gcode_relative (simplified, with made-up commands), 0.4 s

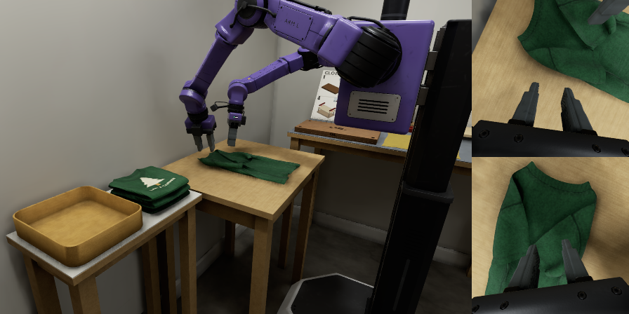R 564 -70 797, 1 17 -98, 56 -81 -14, 36. L 573 95 819, 1 -34 -94, -96 -26 9, 36. Base. Camera -11 920 1149, 46 -82 -34, -87 -50 4

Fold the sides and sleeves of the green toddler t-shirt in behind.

T1 G91 G1 X-17.9 Y12.0 Z-9.5 A-3.6 B0.7 C-13.2 S36.0
T2 G91 G1 X-15.8 Y12.1 Z-0.2 A2.0 B1.6 C5.8 S35.9
